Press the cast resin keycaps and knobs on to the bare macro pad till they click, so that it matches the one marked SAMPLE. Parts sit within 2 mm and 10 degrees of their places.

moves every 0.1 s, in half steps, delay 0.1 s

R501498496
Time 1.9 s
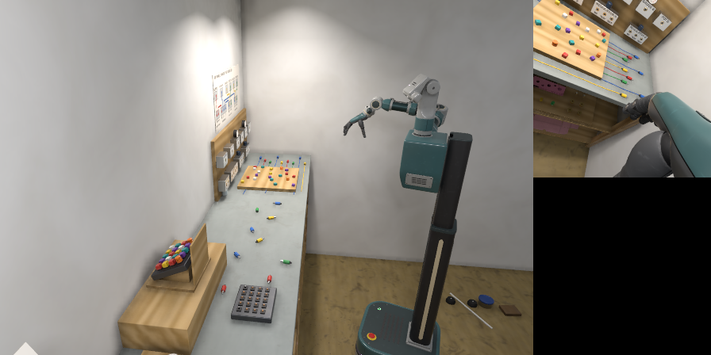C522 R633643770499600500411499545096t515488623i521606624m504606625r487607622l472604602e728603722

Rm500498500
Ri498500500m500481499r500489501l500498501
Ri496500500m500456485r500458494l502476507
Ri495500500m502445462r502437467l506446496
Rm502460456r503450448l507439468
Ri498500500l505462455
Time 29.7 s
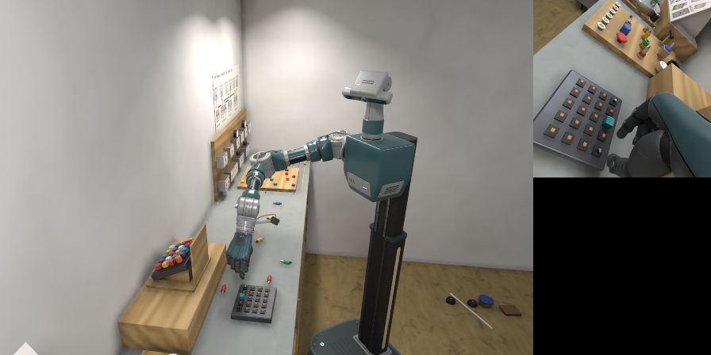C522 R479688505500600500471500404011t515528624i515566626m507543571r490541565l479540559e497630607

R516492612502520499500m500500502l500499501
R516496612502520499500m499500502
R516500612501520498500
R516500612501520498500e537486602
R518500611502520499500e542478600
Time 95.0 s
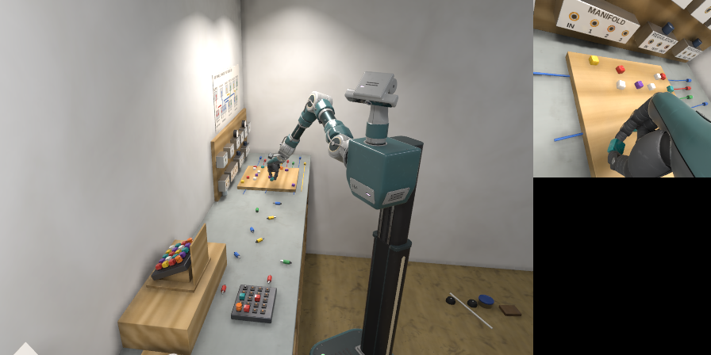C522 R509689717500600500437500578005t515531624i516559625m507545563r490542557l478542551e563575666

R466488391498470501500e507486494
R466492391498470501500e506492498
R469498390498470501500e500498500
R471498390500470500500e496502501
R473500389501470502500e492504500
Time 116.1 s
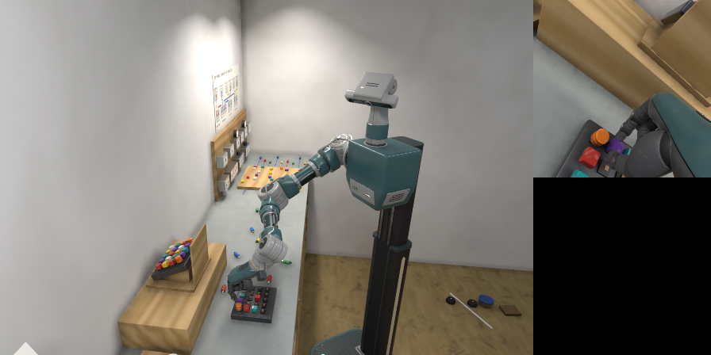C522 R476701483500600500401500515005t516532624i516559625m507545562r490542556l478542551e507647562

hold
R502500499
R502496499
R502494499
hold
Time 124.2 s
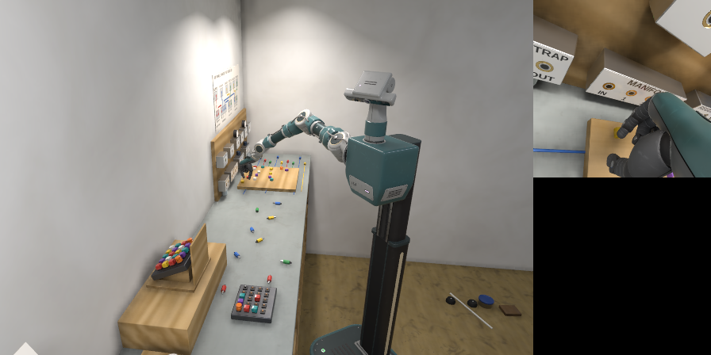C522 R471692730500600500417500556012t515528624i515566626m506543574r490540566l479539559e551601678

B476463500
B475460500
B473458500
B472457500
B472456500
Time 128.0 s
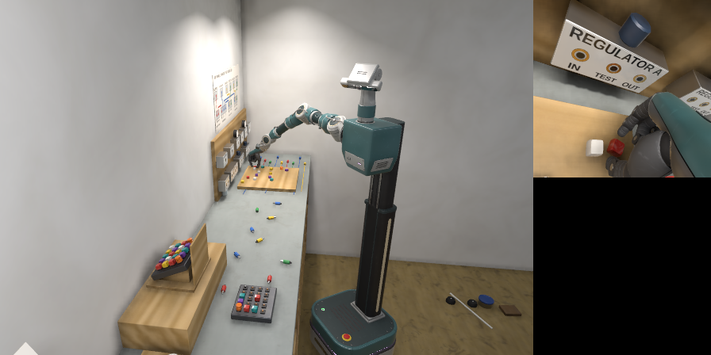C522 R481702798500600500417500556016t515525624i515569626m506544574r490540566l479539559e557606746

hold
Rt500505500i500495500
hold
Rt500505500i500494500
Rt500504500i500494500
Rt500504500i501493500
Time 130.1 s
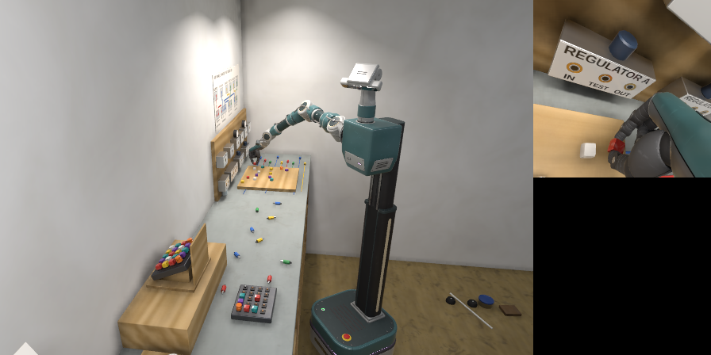C522 R481696798500600500417500556004t515532624i516559626m507544565r490541558l478541552e560602747

R504472478500492500500
R506460455500488500500t503517494m500501499r499501499
R507456421500482500500
R508464396500478500500
R508474386500476500500
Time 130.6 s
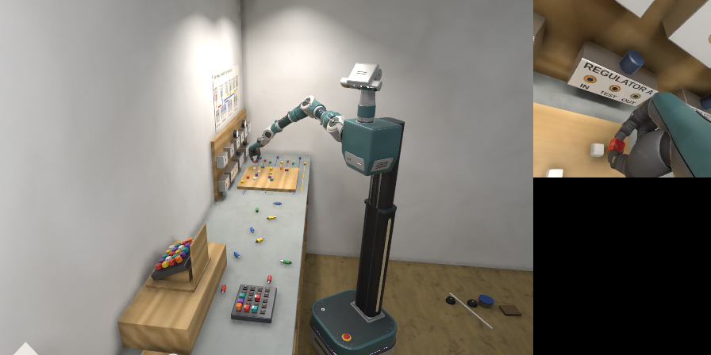C522 R482689789500600500412500548004t515533624i516560626m507545563r490542556l478541551e566595747

R507484382500476500500
R506492380500476500500
R508498379498476501500
R507500378498476501500
R507500378498476501500
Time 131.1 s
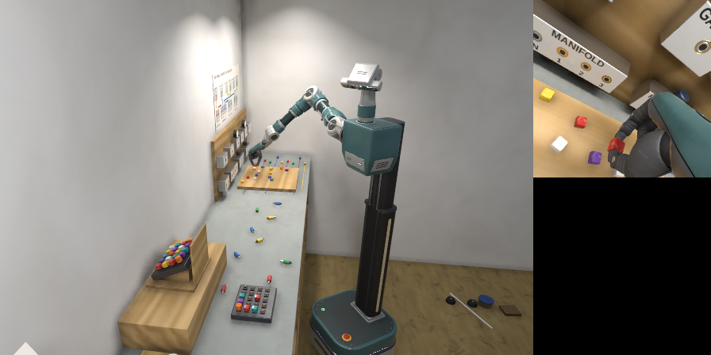C522 R483685760500600501404500528004t516533624i516560626m507545563r490542556l478541551e568582745

R508500379500476500500
R509500381500476500500
R509500381500476500500
R509500383498474501500
R507502384498474501500
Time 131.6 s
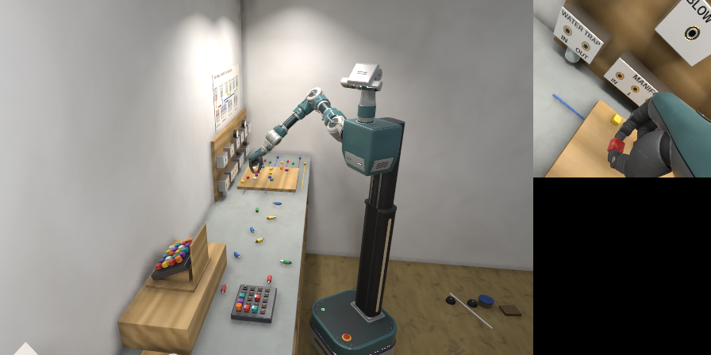C522 R484685729500600501400500507004t516533624i516560626m507545563r490542556l478541551e571586747

R507500384500476500500
R507500382500476500500
R507500384500476500500
R507500384500476500500
R507498384500476500500
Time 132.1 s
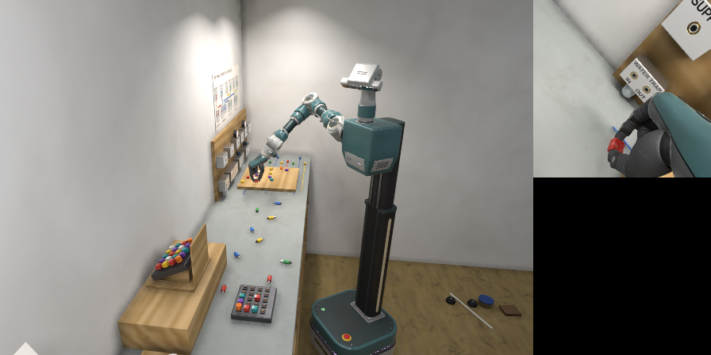C522 R485686699500600501401500485004t516533624i516560626m507545563r490542556l478541551e564594747

R507498384498476501500
R507498384498476501500
R507500384500474500500
R507500384500474500500
R507498384500476500500
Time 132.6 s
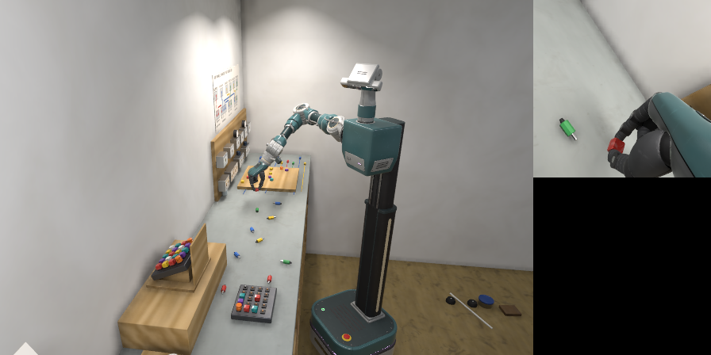C522 R487686669500600500407500463004t516533624i516560626m507545563r490542556l478541551e551608743

R510498385500476500500
R509498383500476500500e437558447
R508500386500476500500
R507498384499476502500
R508500386498476501500
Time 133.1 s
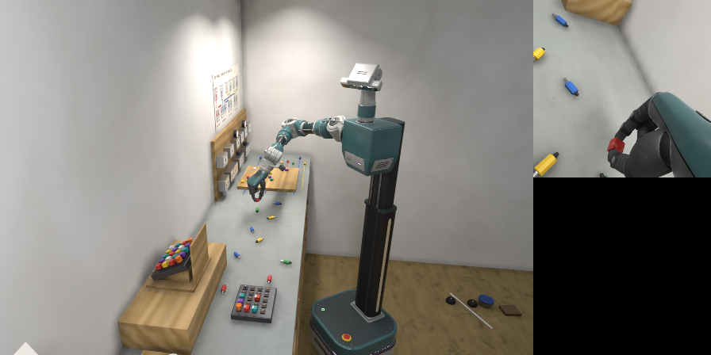C522 R488686639500600501417501444004t516533624i516560626m507545563r490542556l478541551e535625730

R508498386500476500500
R508500386500476500500e447536413
R509498383501476502500
R507498384501476502500
R510498385498476501500
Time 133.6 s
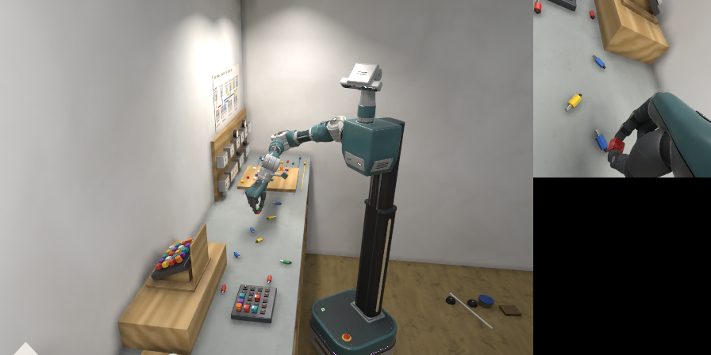C522 R489686608500600501432501427004t516533624i516560626m507545563r490542556l478541551e520636708

R508500386498476501500
R508500386500476500500
R507498384501476502500e475502397
R510498385499476502500e482498397
R510500385498476501500e489500395
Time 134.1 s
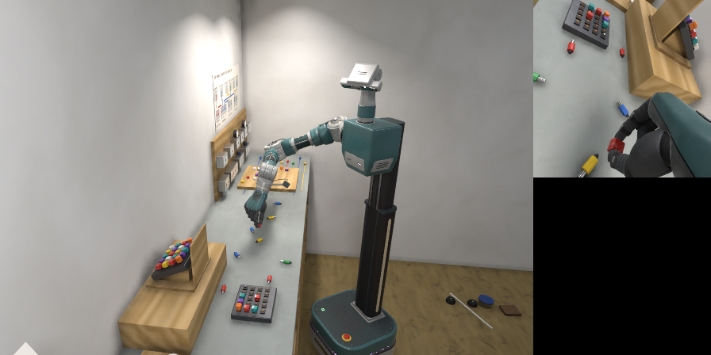C522 R490687578500600501449501414004t516533624i516560626m507545563r490542556l478541551e512641681

R510502385500476500500e497498391
R508506386498476501500e502496389
R508510386498476501500
R507518396498478501500
R507520413499482502500
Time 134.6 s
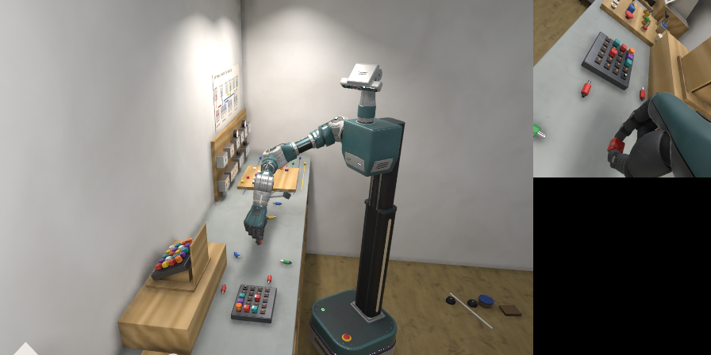C522 R491688548501600501470501405004t516533624i516560626m507545563r490542556l478541551e512640652

R506522440499486502500
R503520466498492501500
R501516487500496500500
R501508498
hold
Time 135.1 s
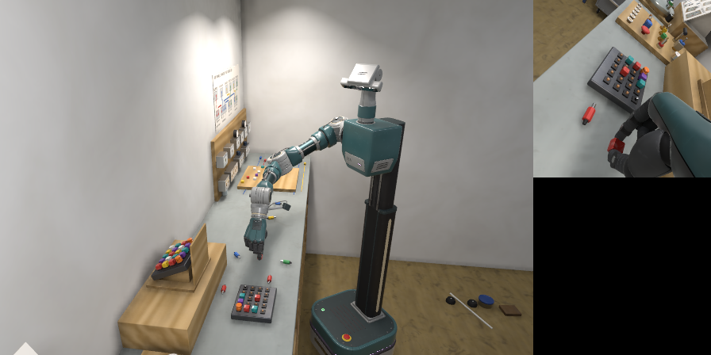C522 R492693534500600501480501402004t516533624i516560626m507545563r490542556l478541551e516640637

hold
hold
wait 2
R503500503
R504500505
hold
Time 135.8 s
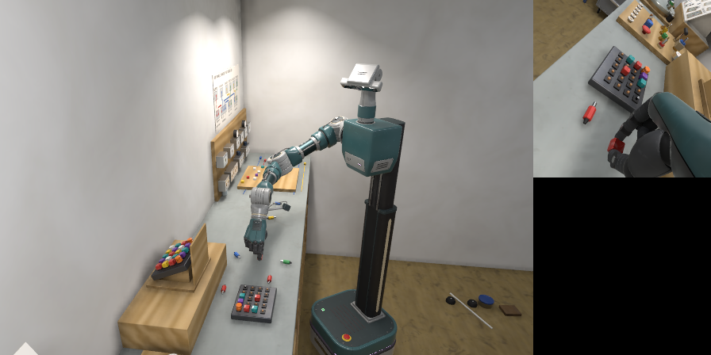C522 R492694534500600500480500402004t516533624i516560626m507545563r490542556l478541551e516640637

R502500501
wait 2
B502503500
B508512500
B517525500
B525538500
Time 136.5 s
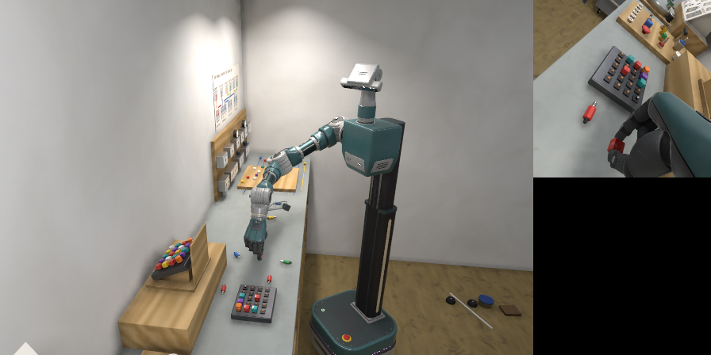C522 R492694534500600500480500402004t516533624i516560626m507545563r490542556l478541551e516641636

B530545500
B531547500
B528542500
B521532500
B512518500
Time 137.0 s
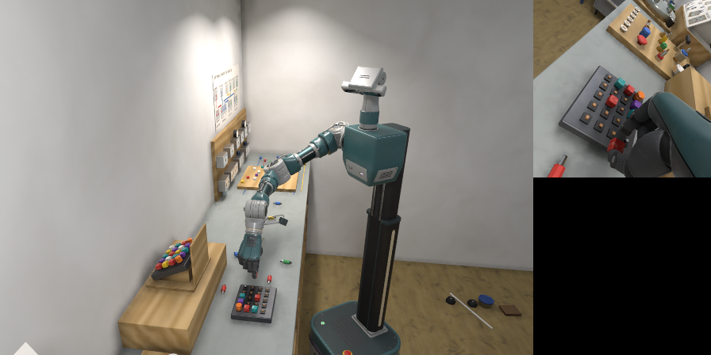C522 R487694506500600501480501402004t516533624i516560626m507545563r490542556l478541551e512640610

hold
hold
hold
hold
hold
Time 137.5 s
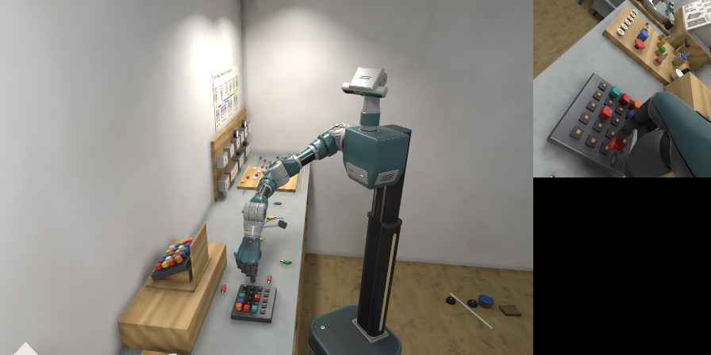C522 R487694502500600500480500402004t516533624i516560626m507545563r490542556l478541551e511641605

hold
hold
hold
hold
R501518498500496500500
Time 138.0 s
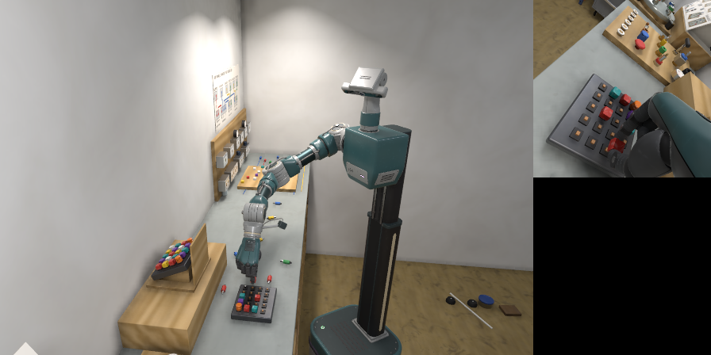C522 R487694502500600501480501402004t516533624i516560626m507545563r490542556l478541551e511641605

R498534494498492501500
R501530496
R501514498500498500500
R502508501
R502508501
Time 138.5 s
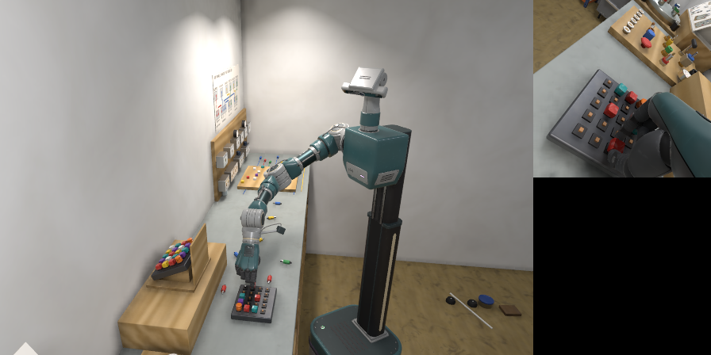C522 R486699501500600500484500401004t516533624i516560626m507545563r490542556l478541551e513643603

R502508501
R502508499
R504508499
hold
R502498499
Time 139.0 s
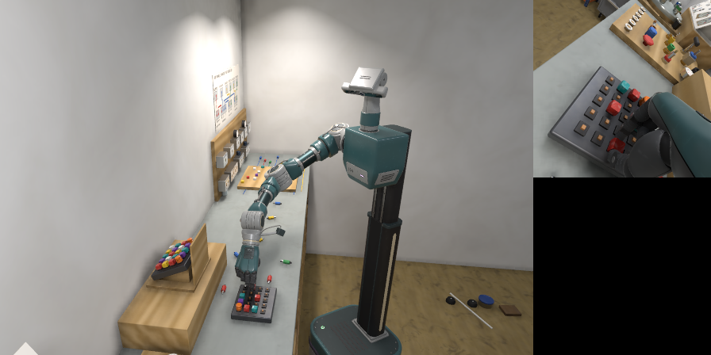C522 R486701501500600500484500401004t516533624i516560626m507545563r490542556l478541551e513644602

R502492499
hold
hold
Rt502512496i502486495r500501500
Rt500504499i500495499r500501500
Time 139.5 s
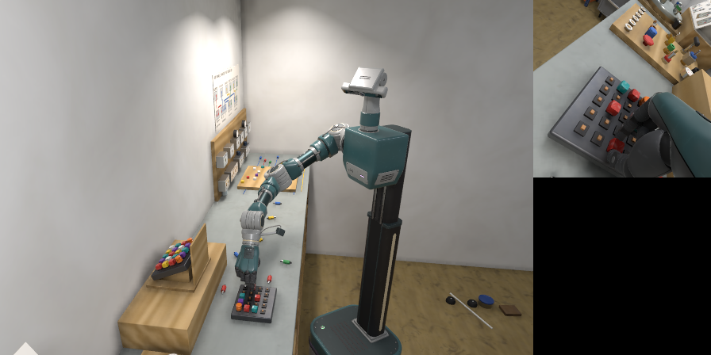C522 R486701501500600500484500401005t516533624i516560626m507545563r490542556l478541551e513644603

Rt500499500i500501500r500499500
Rt500499500r500499500
Rt500499500i500502500
Rt500498500i500502500
Rt500497500i500504500
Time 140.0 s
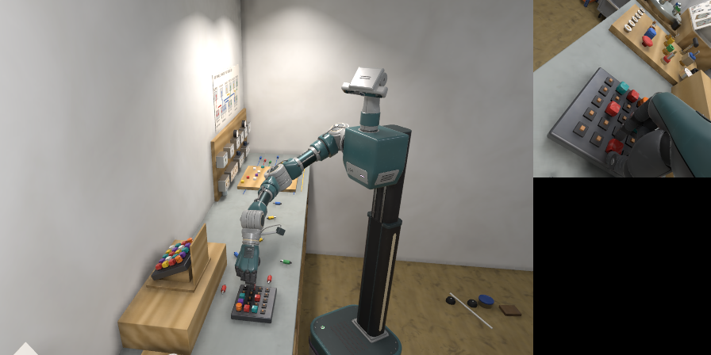C522 R486700501500600500484500401008t516530624i516562626m507545563r490542556l478541551e513643603

Rm500500501
Rt499499500i499503500m500500502r500498503l501498502
Ri499501499m500498507r500499506l501498505
R504498501m500499507r500499505l500499504
R504488501m500500503l500500503
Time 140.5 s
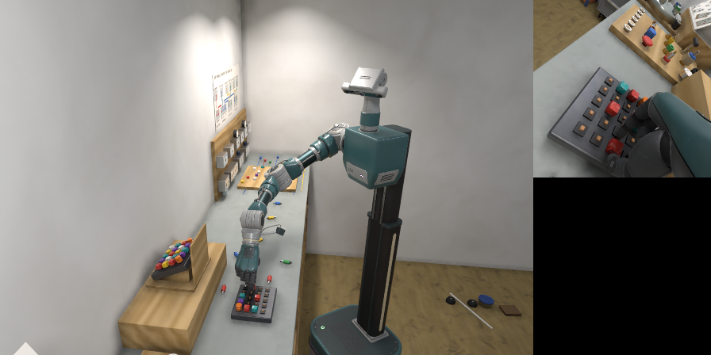C522 R486701501500600500484500401012t515528624i515566626m507544565r490540559l479540553e513643603

R503476503m500500502r500500502l500500502
R501462518500504500500m500500502r500500502
R499452542500510500500r500500502l500500502
R498452573501514502500m500500502r500500502
R496460597501516502500m500500502r500500502l501500502e470488600
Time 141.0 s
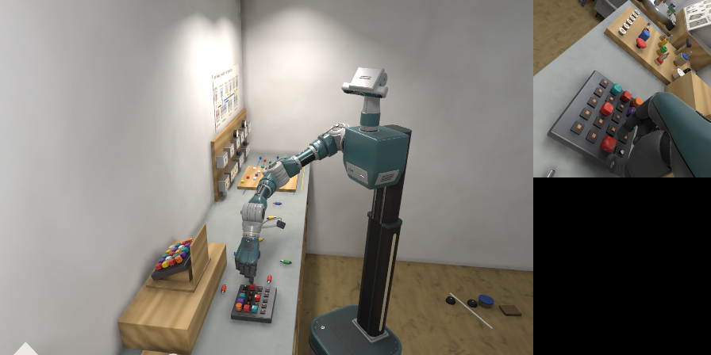C522 R486694505500600500481500402012t515528624i515566625m507543571r490540563l478539557e510641608

R496474611502516499500m499500502r500500502
R496484613502516499500m499500502
R496492613502518499500l500500501
R496498613502518499500
R496500613502516499500
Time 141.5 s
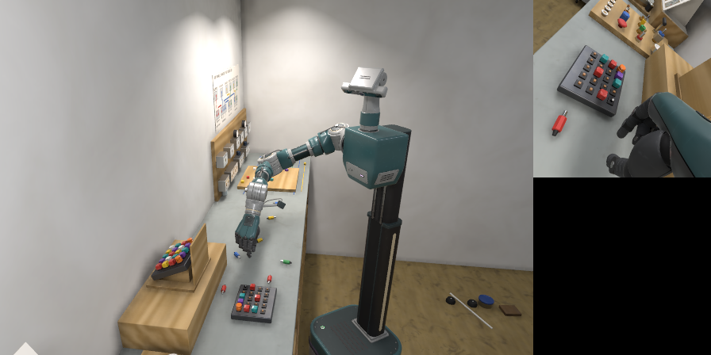C522 R484687533499600500466500406012t515528624i515566625m506543573r490540566l479539559e505640637

R496502613502516499500e515486606
R494500614502516501500
R496500613502518501500
R496500613502518499500
R496500613502516499500
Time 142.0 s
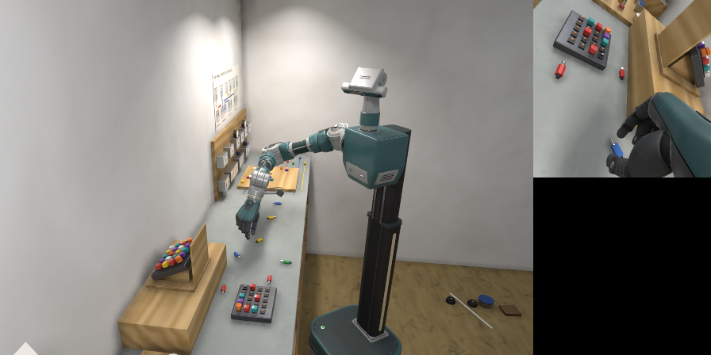C522 R482687563498600501452500412012t515528624i515566625m506543574r490540566l479539560e510637664

R494498614502516499500
R496500613502516499500
R496500613502518499500
R496498613502518501500
R496500613502516501500
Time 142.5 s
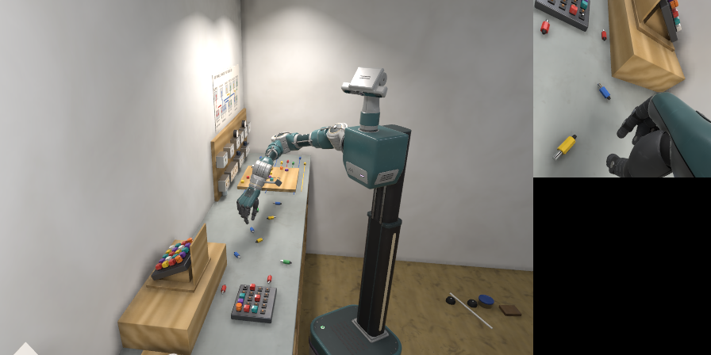C522 R481687593498600503439501421012t515528624i515566625m506543574r490540566l479539560e523629689

R496500613502516499500
R494500612502516499500
R494498612500518500500
R496500613501518502500
R496500613502518501500
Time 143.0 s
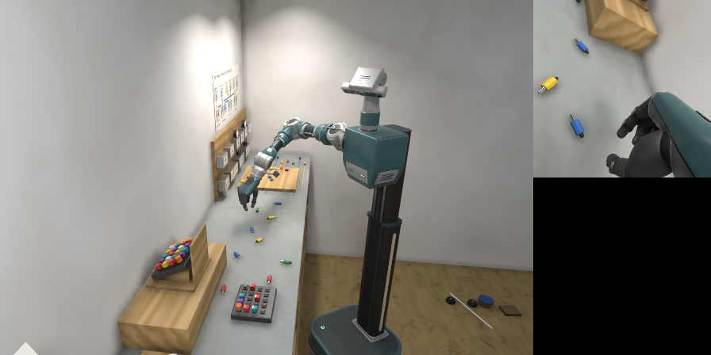C522 R479686623498600504428501431012t515528624i515566625m506543574r490540566l479539560e539615706

R496500613502516499500
R496498613502516499500
R494498614502518501500e551454519
R496500611502518501500
R496500611501516502500
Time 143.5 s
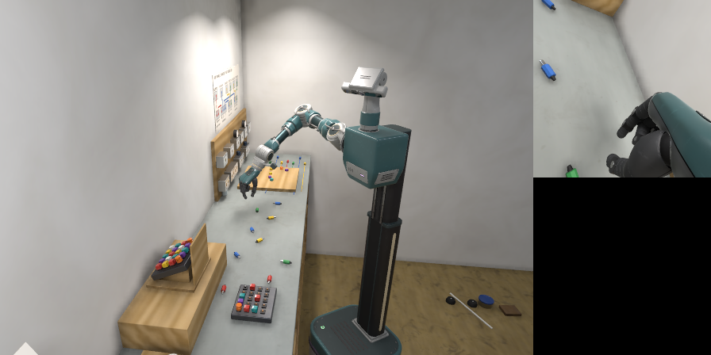C522 R477686654498600506418502443012t515528624i515566625m506543574r490540566l479539560e553600713

R496500613500516500500
R494498614502518499500
R496500611502518499500
R496500611502516501500
R496498611501516502500
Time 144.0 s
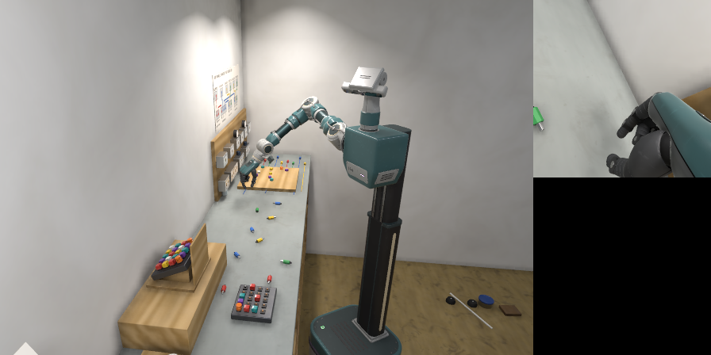C522 R476686684499600506410502457012t515528624i515566625m506543574r490540566l479539560e562592714

R494498612501518502500
R494498612502518501500
R493498610502516501500
R493498610502516501500
R493502610502516499500
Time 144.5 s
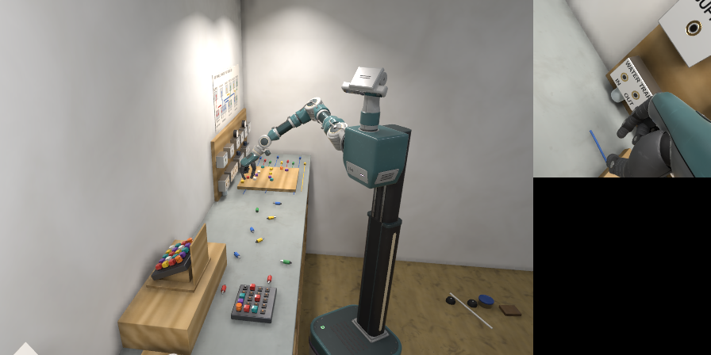C522 R474686714498600507404500471012t515528624i515566625m506543574r490540566l479539560e567594716

R494506612502518499500
R493512610502518501500
R495518607502516501500
R496526588502514501500
R496530568502512501500
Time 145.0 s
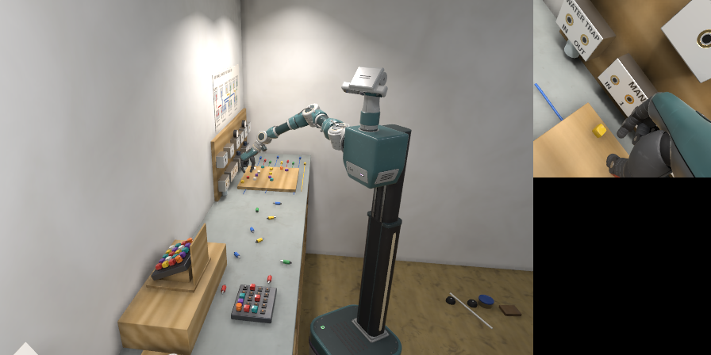C522 R472689744499600508401500486012t515528624i515566625m506543574r490540566l479539560e563603716

R498526538502508501500
R499518517502506501500
hold
R503500497
hold
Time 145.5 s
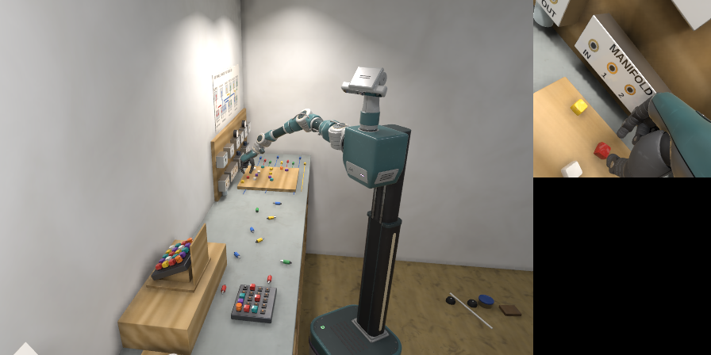C522 R471695755499600509400500493012t515528624i515566625m506543574r490540566l479539560e555608714

R505498496
hold
hold
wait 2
R502494493
R504494491
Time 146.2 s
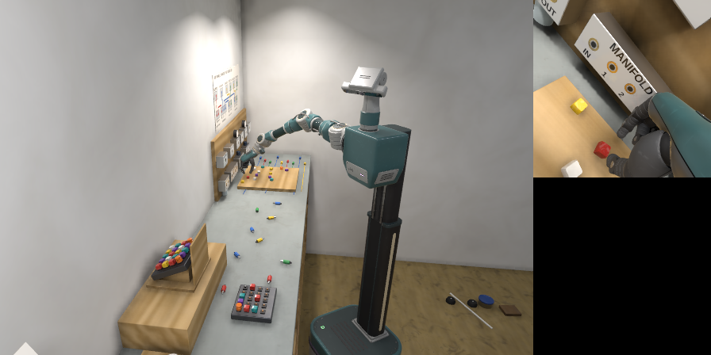C522 R471696755499600509400500493012t515528624i515566625m506543574r490540566l479539560e555608714

R504494493
hold
hold
hold
Re497508497
hold
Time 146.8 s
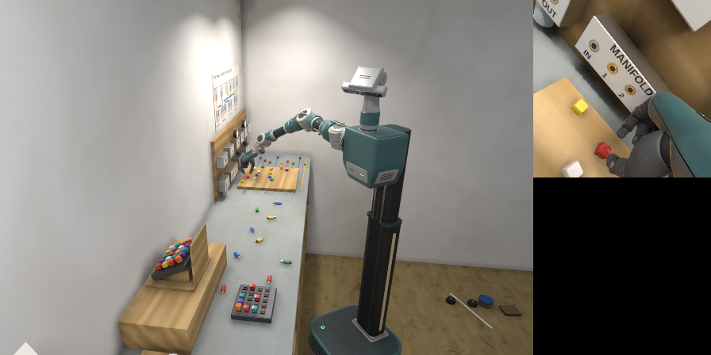C522 R471695754499600510400500493012t515528624i515566625m506543574r490540566l479539560e556607714

hold
R503494495
R503494495
Re504524501
Re518544503
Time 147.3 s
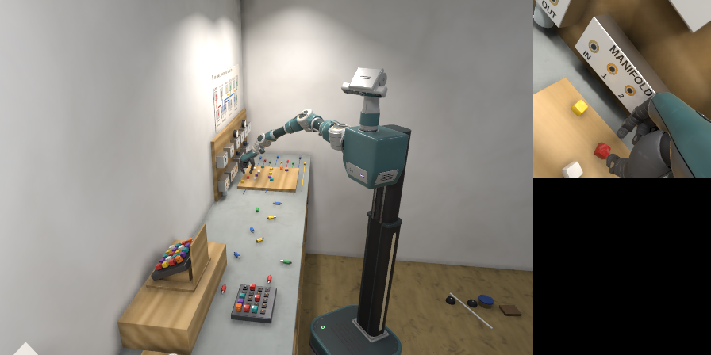C522 R471695754499600509400500493012t515528624i515566625m506543574r490540566l479539560e557608714

R503494497e524552506
R501496496e521552502
Re511548501
Re508536498
R503494495e504530499
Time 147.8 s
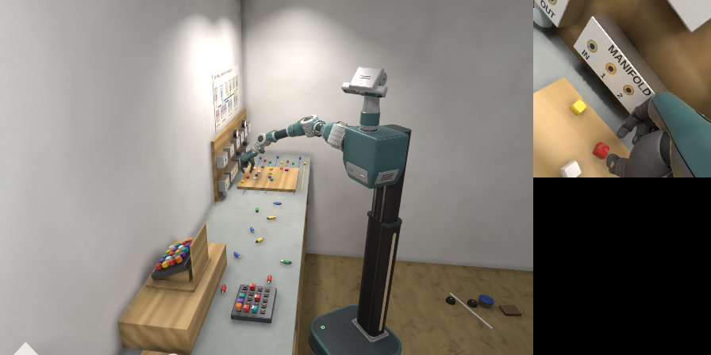C522 R471695754499600509400500493012t515528624i515566625m506543574r490540566l479539560e561616715

Re505530496
Re505532495
Re504534493
R503496497e502538491
Re501540489
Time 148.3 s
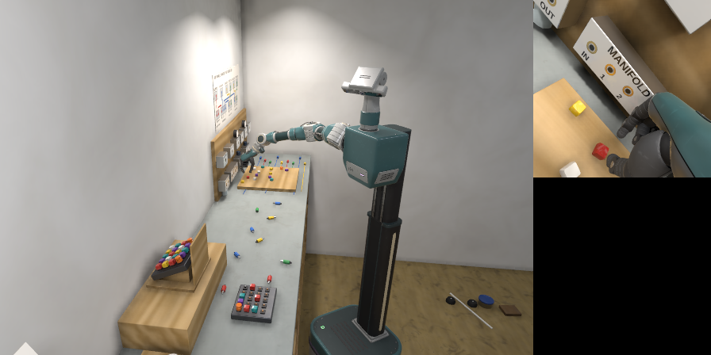C522 R471695754499600509400500493012t515528624i515566625m506543574r490540566l479539560e564624715

Re497536490
R503496497e497536488
Re494540485
R503496497502500501500e494540485
R503500497500502500500t500497500i500503500e489536482
